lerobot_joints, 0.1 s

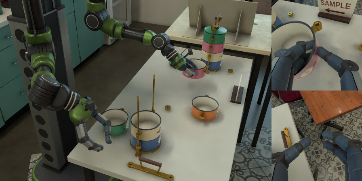R joints 47 -11 113 56 -89 48, 462 -419 215, 68 -19 -71, -27 -96 0, 22, tips 0 -20 145, 12 19 147, -12 19 147. L joints 2 -10 96 16 -37 84, 554 293 120, 59 53 -61, 48 -84 -27, 0, tips 0 7 144, 12 -9 147, -12 -7 145. Torso joints 712. Base. Camera 845 -969 842, -37 75 -55, 90 44 0
{"right_j1.pos": 46.9, "right_j2.pos": -11.2, "right_j3.pos": 113.1, "right_j4.pos": 56.2, "right_j5.pos": -89.1, "right_j6.pos": 47.7, "right_grip.pos": 18, "right_thumb_x.pos": 0.0, "right_thumb_y.pos": -20.3, "right_thumb_z.pos": 145.1, "right_index_x.pos": 11.5, "right_index_y.pos": 19.0, "right_index_z.pos": 146.6, "right_middle_x.pos": -11.5, "right_middle_y.pos": 19.0, "right_middle_z.pos": 146.6, "left_j1.pos": 2.4, "left_j2.pos": -10.4, "left_j3.pos": 96.1, "left_j4.pos": 15.8, "left_j5.pos": -37.1, "left_j6.pos": 83.6, "left_grip.pos": 0, "left_thumb_x.pos": 0.0, "left_thumb_y.pos": 6.7, "left_thumb_z.pos": 143.9, "left_index_x.pos": 11.5, "left_index_y.pos": -9.4, "left_index_z.pos": 146.6, "left_middle_x.pos": -11.5, "left_middle_y.pos": -6.6, "left_middle_z.pos": 145.0, "t1.pos": 712.3, "forward.pos": 0.0, "left.pos": 0.0, "turn_left.pos": 0.0}

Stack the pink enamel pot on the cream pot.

{"right_j1.pos": 46.9, "right_j2.pos": -11.2, "right_j3.pos": 113.1, "right_j4.pos": 56.2, "right_j5.pos": -89.1, "right_j6.pos": 47.7, "right_grip.pos": 18, "right_thumb_x.pos": 0.0, "right_thumb_y.pos": -19.6, "right_thumb_z.pos": 145.4, "right_index_x.pos": 11.5, "right_index_y.pos": 18.9, "right_index_z.pos": 146.6, "right_middle_x.pos": -11.5, "right_middle_y.pos": 18.9, "right_middle_z.pos": 146.6, "left_j1.pos": 2.3, "left_j2.pos": -10.4, "left_j3.pos": 96.2, "left_j4.pos": 15.4, "left_j5.pos": -37.2, "left_j6.pos": 83.8, "left_grip.pos": 0, "left_thumb_x.pos": 0.0, "left_thumb_y.pos": -12.2, "left_thumb_z.pos": 132.5, "left_index_x.pos": 11.5, "left_index_y.pos": 11.6, "left_index_z.pos": 135.6, "left_middle_x.pos": -11.5, "left_middle_y.pos": 4.4, "left_middle_z.pos": 140.0, "t1.pos": 712.4, "forward.pos": 0.0, "left.pos": 0.0, "turn_left.pos": 0.0}
